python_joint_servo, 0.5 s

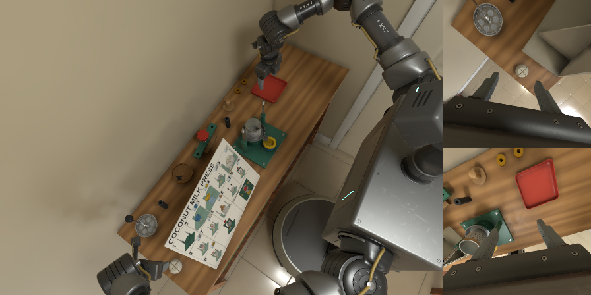R joints 110 37 -123 96 -68 14 -21, 550 -325 1055, 0 0 -100, -21 -98 0, 78. L joints 105 55 -124 75 -64 21 -133, 558 506 1022, 7 -16 -99, -91 -42 1, 72. Torso joints 839. Base. Camera 256 344 1993, 30 -30 -91, -86 -50 -11
right.servo_j([1.924, 0.647, -2.155, 1.675, -1.178, 0.242, -0.364])
right.gripper.move(0.078)
left.servo_j([1.830, 0.954, -2.166, 1.308, -1.113, 0.364, -2.320])
left.gripper.move(0.072)
torso.move(0.839)
base.move(0.000, 0.000, 0.000)

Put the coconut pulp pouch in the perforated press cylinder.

right.servo_j([1.920, 0.648, -2.155, 1.677, -1.175, 0.237, -0.362])
left.servo_j([1.576, 0.997, -2.105, 1.360, -0.919, 0.221, -2.260])
torso.move(0.841)
